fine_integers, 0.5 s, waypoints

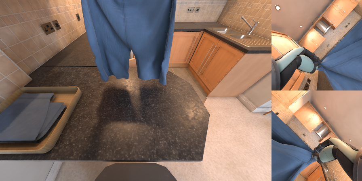R 646 -148 1433, 60 -2 -80, 80 -2 60, 0, tips 15 39 102, 19 46 106, 6 44 104. L 646 190 1431, 60 0 -80, -80 1 -60, 0, tips 12 -40 101, 19 -47 105, 3 -45 103. Base. Head 0 39. Camera 149 0 1364, 69 0 -73, 0 -100 0
64592,-14778,143253,18695,18237,6001,0,1531,3887,10232,1887,4649,10560,644,4353,10376,64630,18995,143103,-18497,18618,-6140,0,1150,-3994,10128,1876,-4653,10530,345,-4548,10342,0,0,0,15,6800

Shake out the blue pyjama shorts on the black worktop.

72108,-14750,142950,17906,16865,7187,0,1791,6769,8333,1531,2162,9146,432,3456,9862,71898,19211,142993,-17392,17536,-7372,0,1744,-6642,8394,1560,-2271,9189,359,-3701,9926,2,1,0,17,6800
